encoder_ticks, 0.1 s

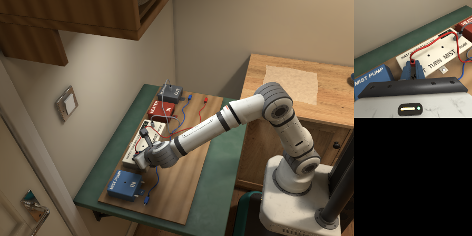R joints -33 25 92 -56 52 92, 666 216 72, 65 -36 -67, -47 -88 1, 12. Torso joints 278. Camera 285 866 990, 23 -68 -70, -96 -29 -3
1676,2328,3098,1412,2637,3100,12,278

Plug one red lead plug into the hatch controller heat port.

1676,2327,3099,1412,2633,3096,32,279
